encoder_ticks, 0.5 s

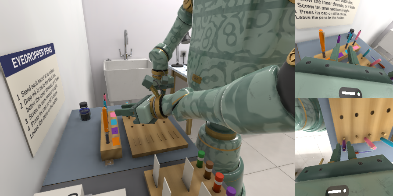R joints 22 33 -63 129 82 -132 24, 241 -124 66, 0 0 -100, 99 13 0, 20. L joints 60 37 -113 113 -29 -56 -57, 416 23 128, 72 -63 -29, -65 -76 1, 26. Torso joints 450. Base. Camera 451 496 367, -23 -89 -39, -97 25 0
2303,2426,1328,3513,2980,541,2324,20,2726,2470,762,3335,1720,1410,1400,26,450,0,0,2048

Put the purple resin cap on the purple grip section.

2269,2420,1338,3483,2913,587,2264,20,2726,2470,763,3335,1719,1410,1400,26,450,0,0,2048
